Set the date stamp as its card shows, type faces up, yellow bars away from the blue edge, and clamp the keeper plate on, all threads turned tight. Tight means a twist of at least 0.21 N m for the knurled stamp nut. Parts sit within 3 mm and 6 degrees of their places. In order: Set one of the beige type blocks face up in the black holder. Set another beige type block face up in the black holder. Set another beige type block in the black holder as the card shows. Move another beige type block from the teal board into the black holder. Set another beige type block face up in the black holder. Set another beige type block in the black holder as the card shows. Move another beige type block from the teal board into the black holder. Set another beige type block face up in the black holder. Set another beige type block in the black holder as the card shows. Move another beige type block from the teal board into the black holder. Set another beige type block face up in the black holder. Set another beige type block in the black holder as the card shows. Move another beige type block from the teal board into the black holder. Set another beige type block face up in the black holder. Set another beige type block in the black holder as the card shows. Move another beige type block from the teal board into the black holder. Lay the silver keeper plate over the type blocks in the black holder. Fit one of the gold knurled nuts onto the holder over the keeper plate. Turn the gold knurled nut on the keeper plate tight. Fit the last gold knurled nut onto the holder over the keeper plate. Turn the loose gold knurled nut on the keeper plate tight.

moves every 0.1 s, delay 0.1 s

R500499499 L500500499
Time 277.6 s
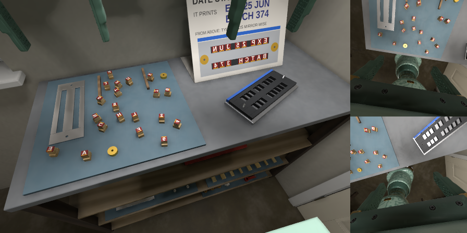C552 R538537327499600500597501524110e602505299 L457536315500600500597499523110e403496268 E487552

hold
R500497499
R500495499e500493497 L500500500e499501502
R500492499e500489496 Le499500502
R500490499e500488496 Le499498501
R500488499e500487496 Le499496500
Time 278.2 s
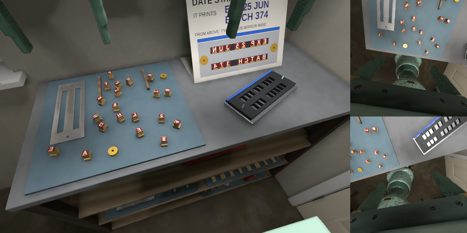C552 R538537327499600500597501524110e602504299 L457537315500600500597500523110e403497268 E487552

R500486499e500485496 Le498495500
R500485499e500483495 L500501499e498495500
R500484499e499481495 Le498494500
R501482499e499479495 Le499493499
R500480500e499478494 Le499492499
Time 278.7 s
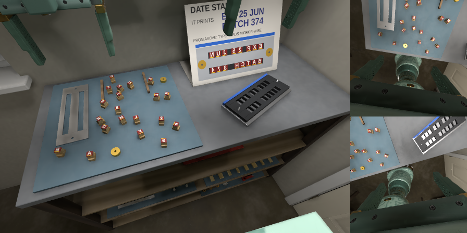C552 R537537330499600500597501524110e600504300 L456546318500600500597500523110e401503272 E487552

R500479500e498478494 Le499493500
R500478499e498477494 Le499494500
R500477499e498474493 Le499493499
R500477499e498471492 Le499492499
R500477499e498469491 Le499492499
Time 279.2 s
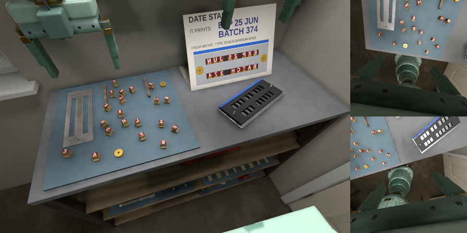C552 R537536334499600500597501524110e598501301 L455556322500600500597500523110e400509275 E487552

R500477500e498468491 Le499492499
R500477500e497467490 L500500499e500492499
R500477500e497467490 Le500492499
R500478500e497466489 Le500491499
R500479499e496463487 Le500491499
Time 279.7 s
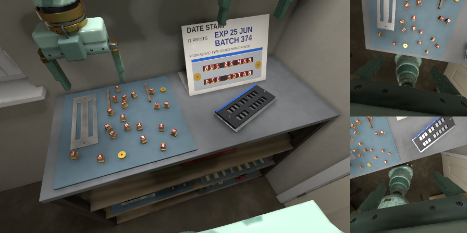C552 R536536338500600500597500524110e596496300 L454568326500600500597500523110e399516279 E487552

R500480499e495462486 Le500492499
R501480498e497467489 L500499499e500492499
R501480497501500500500e500475493 Le501492499
R501481497e502481495 Le501493499
R501484498501500501500e502485496 Le500495499
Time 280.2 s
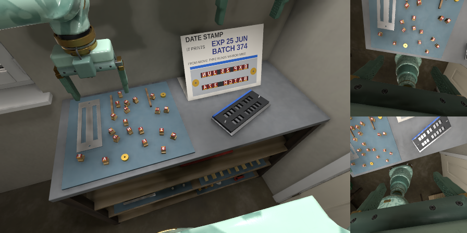C552 R535537340500600500597500524110e593489297 L453578329500600500597500523110e399523281 E487552

R501486498e501488496 Le500496499
R500488498501500500500e501491497 L500498500e500496499
R500491498e500493499 Le500496500
R500494498e500494499
R500496499
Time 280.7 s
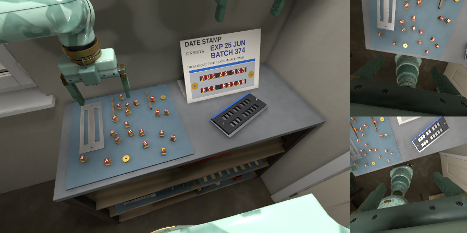C552 R535536341499600502597500524110e593490297 L453585331500600500597499523110e399527282 E487552

hold
hold
L500499499
hold
hold
L495507495500506500500
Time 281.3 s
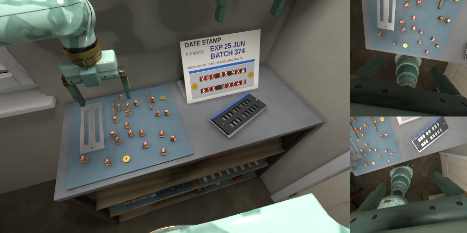C552 R535536341499600502597500524110e593490297 L453586331500600500597499523110e399527282 E487552

L487519490500513500500
R500500499 L478533483500522500500
L471544477500530500500
L468551473500534500500
L467553472500535500500
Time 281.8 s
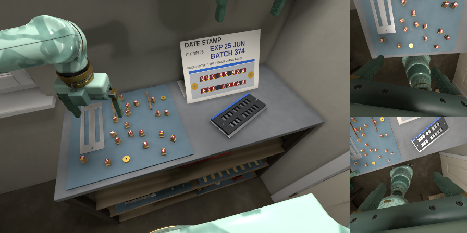C552 R535536341499600502597500524110e593490297 L445598324500600500600500493110e390538277 E487552

L468549474500533500500
L471545476500531500500
L477535481500525500500
L483526486500518501500
L491514492500510501500
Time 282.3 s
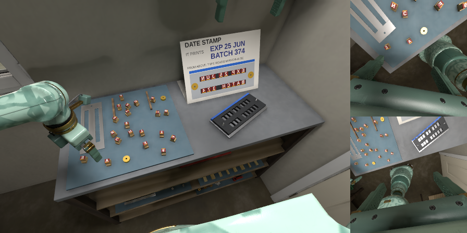C552 R535536341499600502597500524110e594490297 L429623312501600500581500441110e379555261 E487552

L497505497
hold
L500499500500500500500
hold
hold
Le501510497
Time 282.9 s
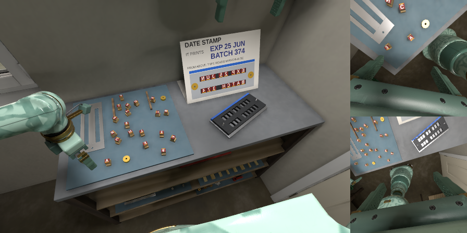C552 R535536341499600502597500524110e593490297 L426627310500600500575500434110e377557259 E487552

L501500500e503522493
Le505529490
Le507531489
Le509531490
Le511530490
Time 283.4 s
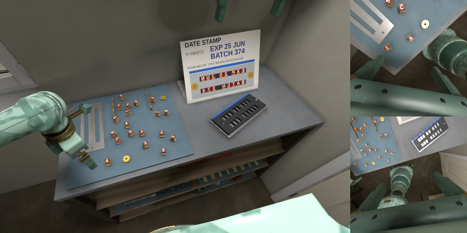C552 R535536341499600502597500524110e593490297 L427627310500600500575500434110e379567255 E487552

Le513530491
Le516530491
Le518530492
Le520529492
Le520526494
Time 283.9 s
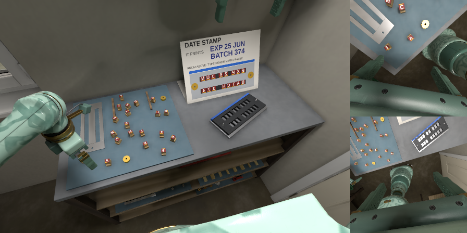C552 R535536341499600502597500524110e593490297 L426627310500600500575500434110e387583250 E487552

hold
hold
hold
Le505505499
Le511511498
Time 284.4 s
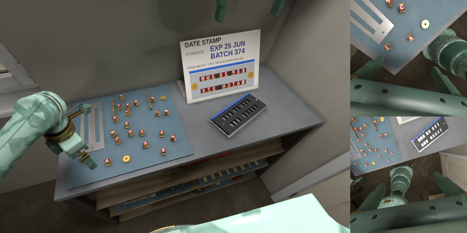C552 R535536341499600502597500524110e593490297 L426627310500600500575500434110e392590249 E487552

Le516515497
Le515514497
hold
hold
L499499498500500500460
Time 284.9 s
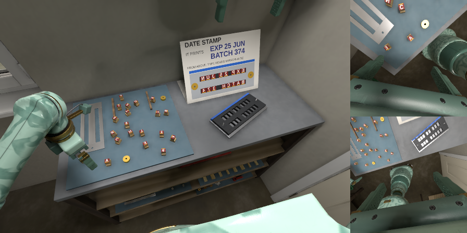C552 R535536341499600502597500524110e593490297 L426627310500600500575500434110e398596247 E487552

L492501487500498500460e487495489
L484505474500495500460e473489475
L475508459500492500460e467487458
L469510449500491500465e469489444
L466511443499490500500e474488435
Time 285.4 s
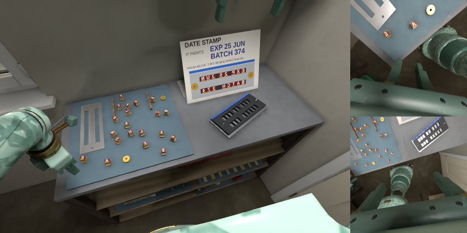C552 R535536341499600502597500524110e593490297 L419630297500600501580501440026e389592237 E487552

L466511442499490499500e481485432
L465510442499489500500e488482429
L464511441500489500500e494477429
L465511442500489500500e500474431
L465512442499490500500e511477433
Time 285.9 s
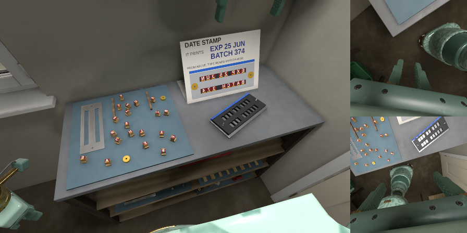C552 R535536341499600502597501524110e594490297 L402635270501600501589500455026e380584201 E487552

L465511442499490500500e525485436
L464511441499489501500e536492440
L463512440499489501500e541495448
L464512440499489501500e544498457
L464512441499489501500e548508468
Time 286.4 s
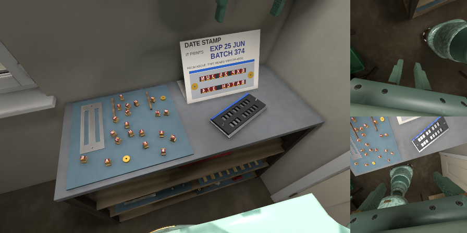C552 R535536341499600502597501524110e593490297 L382641237501600501596499474026e393576168 E487552

L465512441499489501500e547514478
L469511445499490500500e541518489
L473510452499491500500e532517497
L480509463499493500500e520511499
L487507474499495500500
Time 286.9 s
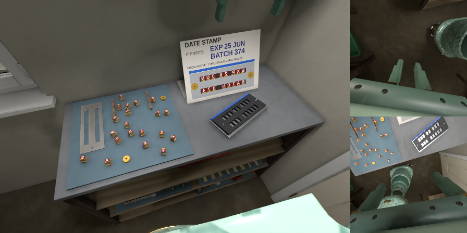C552 R535536341499600502597500524110e593490297 L365646210500600500600500491026e415582158 E487552

L494505486500497500500
L498502495500498500500
hold
hold
hold
